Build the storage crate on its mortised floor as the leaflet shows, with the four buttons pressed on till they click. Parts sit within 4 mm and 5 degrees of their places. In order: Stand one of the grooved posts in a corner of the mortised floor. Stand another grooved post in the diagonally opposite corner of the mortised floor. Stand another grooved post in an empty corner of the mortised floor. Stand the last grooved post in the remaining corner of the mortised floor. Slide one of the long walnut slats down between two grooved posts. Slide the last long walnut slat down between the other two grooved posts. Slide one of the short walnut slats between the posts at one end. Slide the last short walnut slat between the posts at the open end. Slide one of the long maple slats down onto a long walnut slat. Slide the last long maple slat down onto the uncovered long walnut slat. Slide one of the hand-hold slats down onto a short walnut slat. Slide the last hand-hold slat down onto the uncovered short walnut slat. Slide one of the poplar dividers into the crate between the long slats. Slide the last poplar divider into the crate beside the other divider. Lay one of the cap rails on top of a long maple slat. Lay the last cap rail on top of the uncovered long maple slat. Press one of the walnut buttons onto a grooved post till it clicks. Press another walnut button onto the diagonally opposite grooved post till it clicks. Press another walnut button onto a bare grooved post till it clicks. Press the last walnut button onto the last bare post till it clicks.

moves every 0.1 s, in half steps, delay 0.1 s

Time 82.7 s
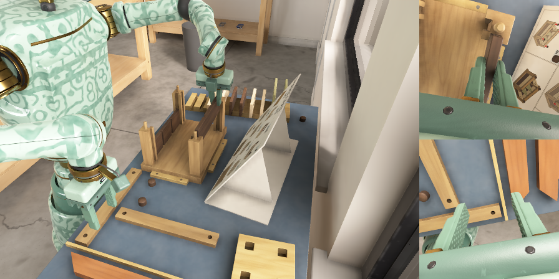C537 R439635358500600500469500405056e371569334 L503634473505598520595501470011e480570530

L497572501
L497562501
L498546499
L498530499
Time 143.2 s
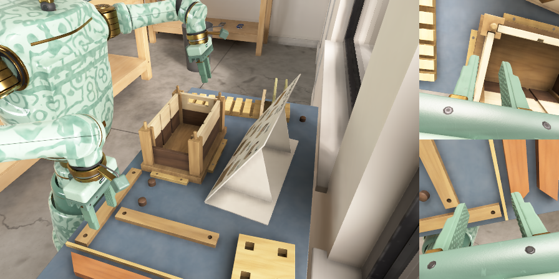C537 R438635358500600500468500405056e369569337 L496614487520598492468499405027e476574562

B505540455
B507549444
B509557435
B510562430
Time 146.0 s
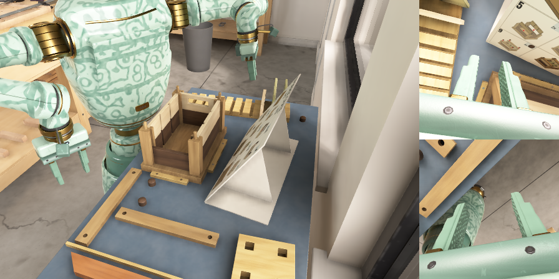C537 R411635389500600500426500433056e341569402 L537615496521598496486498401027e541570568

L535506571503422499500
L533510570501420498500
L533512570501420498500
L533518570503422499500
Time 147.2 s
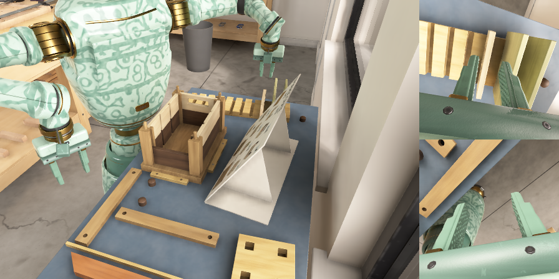C537 R411635389500600500426500433056e341569402 L555633534504598520598500479027e533576592

hold
hold
hold
L500516500
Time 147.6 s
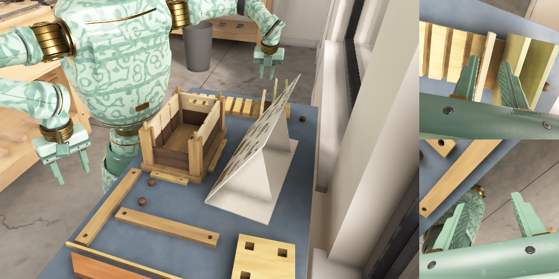C537 R411635389500600500426500433056e341569402 L555634534505598520598500479027e533576592

L501536498
L503560499
L500576500498502499500
L499572502
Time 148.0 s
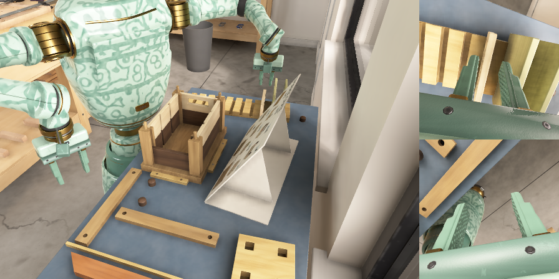C537 R411635389500600500426500433056e341569402 L556643534504598521598500479027e533577591

L499554502
L500538500
L500524500
L500512500
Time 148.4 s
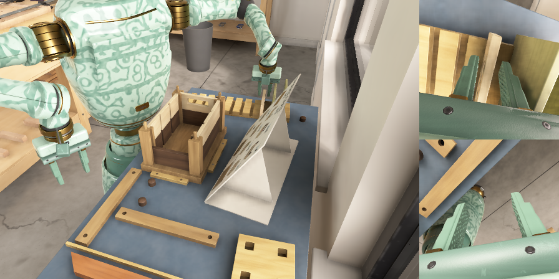C537 R411635389500600500426500433056e341569402 L556655534505598520598500478027e534580590

hold
hold
hold
L497498501500500500473
hold
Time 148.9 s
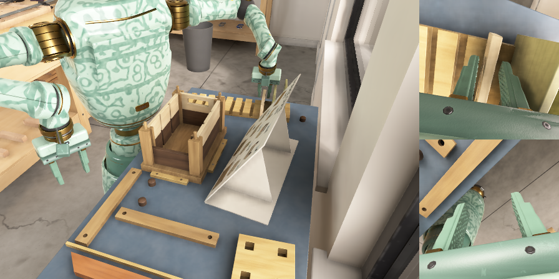C537 R411635389500600500426500433056e341569402 L556655534505598520598499478027e534580589

L500500500
L500500500
L500492500
L500476500
L500460500
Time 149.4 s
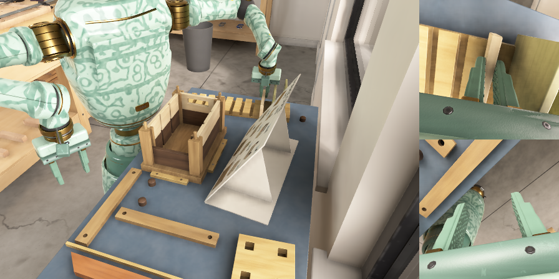C537 R411635389500600500426500433056e341569402 L556655534505598520598499478011e534580590

L500446500
L494434494
L483420479e506476492
L467416459
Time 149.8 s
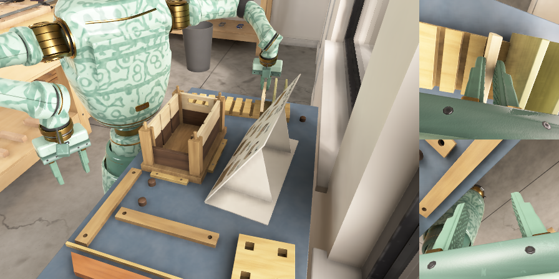C537 R411635389500600500426500433056e341569402 L555642533505598519598499478011e533577591

L455424441
L444438429
L438446420
L435454417
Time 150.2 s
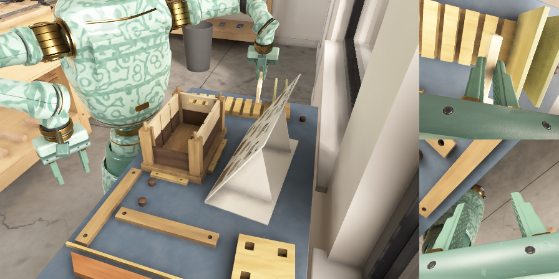C537 R411635389500600500426500433056e341569402 L547629522505598520598499478011e537572584

L434458415
L433462417500506500500
L434462415500518500500
L436460415499534502500
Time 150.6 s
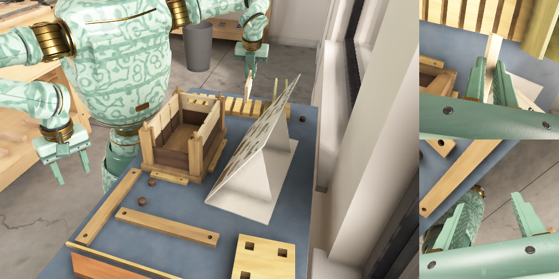C537 R411635389500600500426500433056e341569402 L533620505506598520597499477011e541564565

L437456413499550502500
L437458413499562502500
L436464412499570502500
L435472409499574502500
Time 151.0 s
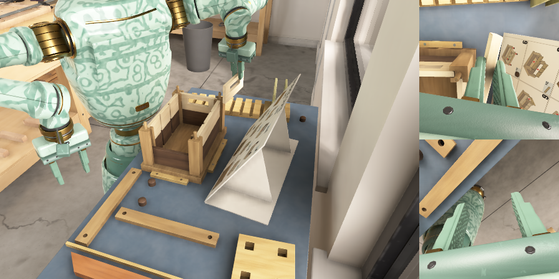C537 R411635389500600500426500433056e341569402 L520612487511598518585500447011e539557545

L434478408499578502500
L432482407497578501500
L432486407497578501500
L432488407498576499500
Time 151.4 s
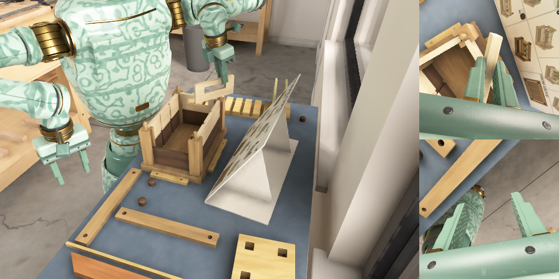C537 R411635389500600500426500433056e341569402 L505606466519598508539500408011e532557520

L429488405500574500500e452530409
L429488405499570502500e447536413
L429492405497564501500e441540415
L432496410497548501500e437534425
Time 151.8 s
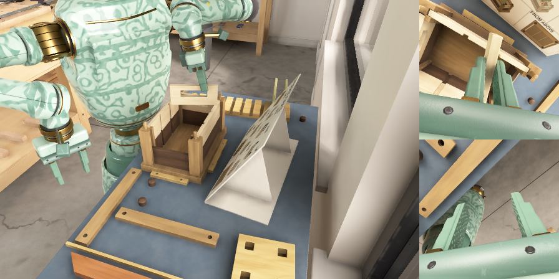C537 R411635389500600500426500433056e341569402 L490604446520598499488501401011e521563502

L437502418498530499500e431528430
L449508433498514499500
L463516451
L478522471
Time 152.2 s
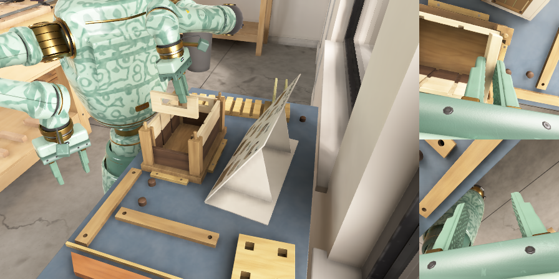C537 R411635389500600500426500433056e341569402 L479604432520598495470501405011e510566491

L492524487497500501500
L499520497
hold
hold
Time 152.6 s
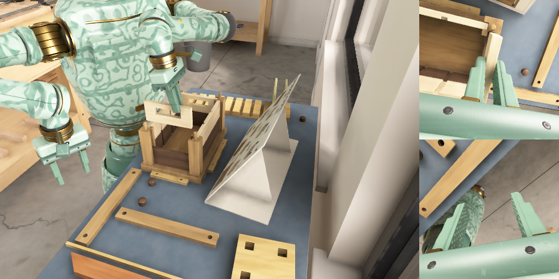C537 R411635389500600500426500433056e341569402 L476609428520598494470500405011e507571488

hold
L498512503
L498524503
L498530503
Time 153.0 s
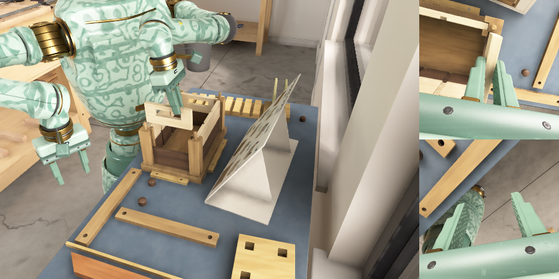C537 R411635389500600500426500433056e341569402 L476612428520598494470500405011e507573489

L499530502
L499526502
L499520502
L499514502
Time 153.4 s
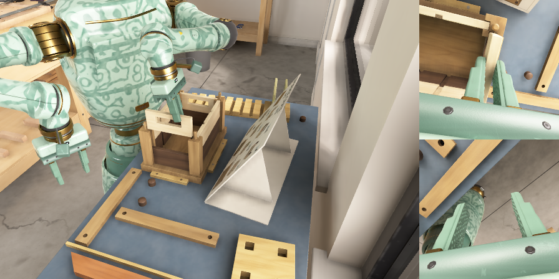C537 R411635389500600500426500433056e341569402 L476617428520598494470500405011e508577489

L499510502
hold
hold
hold
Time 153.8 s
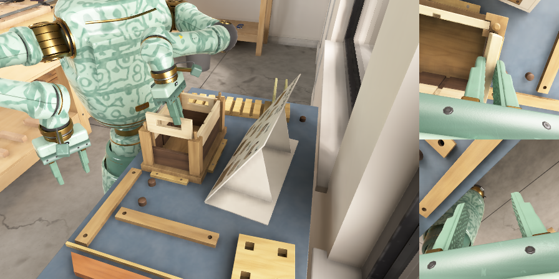C537 R411635389500600500426500433056e341569402 L476619428520598494470500405011e508578489

L500514500
L500532500
L499550502e499548502
L499556502
L499550502497502501500
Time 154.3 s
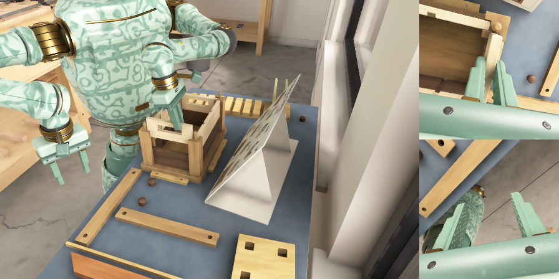C537 R411635389500600500426500433056e341569402 L476626428520598494470500405011e507586489

L497534501
L499522502
L499514502
L500508500
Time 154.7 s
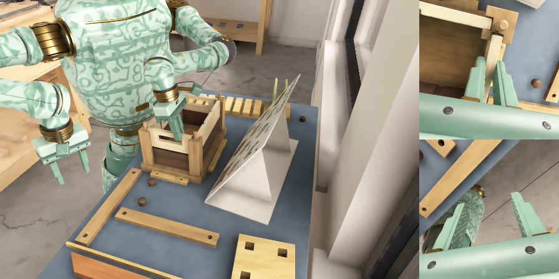C537 R411635389500600500426500433056e341569402 L476634428520598493469499405011e507591490

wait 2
L499498502500500500500
hold
L499498502500500500516
hold
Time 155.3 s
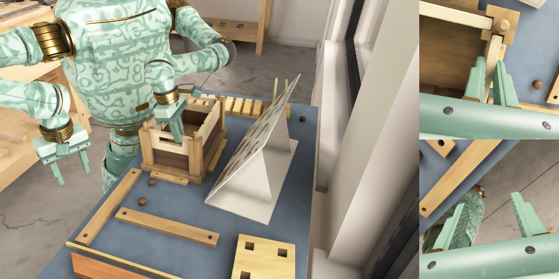C537 R411635389500600500426500433056e341569402 L476634428520598493469499405011e507591490

hold
hold
L500496500
L500484500
L499470502
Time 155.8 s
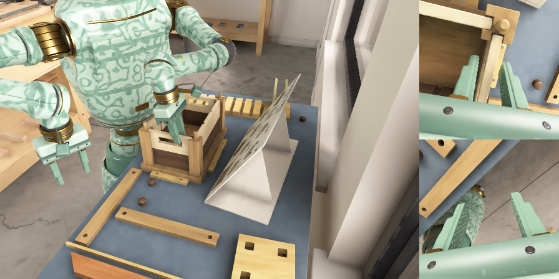C537 R411635389500600500426500433056e341569402 L476634428519598493469499405027e507590490

L502462504
L508464510
L522468532
L540470555
